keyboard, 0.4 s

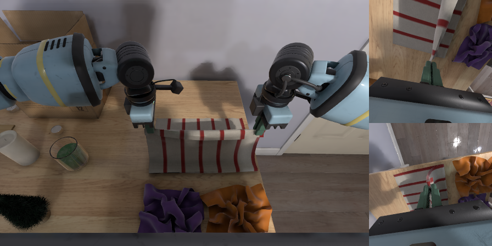R 214 419 310, 1 100 -1, 4 -1 -100, 7. L -99 418 314, 1 100 0, 4 0 -100, 2. Base. Head 0 52. Camera 1345, 0 78 62, 100 0 0

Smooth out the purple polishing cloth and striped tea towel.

R> f29 w37 x1 L> f30 w38 x2
